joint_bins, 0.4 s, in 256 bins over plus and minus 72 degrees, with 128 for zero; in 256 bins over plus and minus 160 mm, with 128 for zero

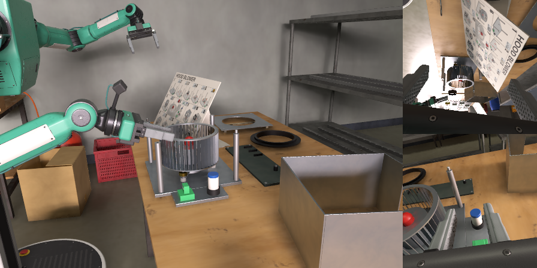R joints -20 33 22 125 -145 40 5, 526 -467 199, 94 0 -33, 0 -100 0, 38. L joints 70 68 -53 101 113 -83 -60, 575 336 384, 14 -59 -79, 99 1 16, 110. Torso joints 711. Base. Camera 405 -1223 439, 26 92 -30, 96 -28 -3

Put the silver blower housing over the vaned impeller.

128 129 128 127 129 127 128 88 129 127 128 128 127 128 129 255 128 131 89 128
